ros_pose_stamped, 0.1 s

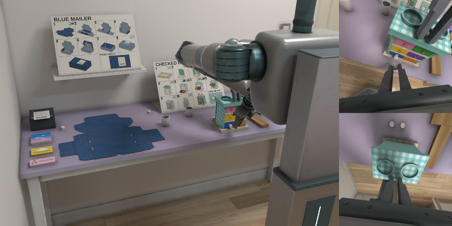R 480 -36 177, -37 0 -93, 0 -100 0, 14. L 415 -12 69, 56 -5 -83, 38 -87 31, 16. Base. Camera -884 783 762, 87 -30 -39, -32 -95 1
right_pose: {position: {x: 0.4795, y: -0.0360, z: 0.1766}, orientation: {x: -0.982, y: -0.001, z: 0.191, w: 0.001}}
right_gripper: {position: 0.0142}
left_pose: {position: {x: 0.4146, y: -0.0122, z: 0.0691}, orientation: {x: 0.928, y: 0.231, z: 0.275, w: 0.098}}
left_gripper: {position: 0.0162}
base: {forward: 0.0000, left: 0.0000, turn_left: 0.000}

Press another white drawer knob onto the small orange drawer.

right_pose: {position: {x: 0.4782, y: -0.0369, z: 0.1617}, orientation: {x: -0.982, y: -0.001, z: 0.191, w: 0.002}}
right_gripper: {position: 0.0141}
left_pose: {position: {x: 0.4234, y: -0.0453, z: 0.0526}, orientation: {x: 0.935, y: 0.096, z: 0.339, w: 0.039}}
left_gripper: {position: 0.0002}
base: {forward: 0.0001, left: -0.0001, turn_left: 0.000}
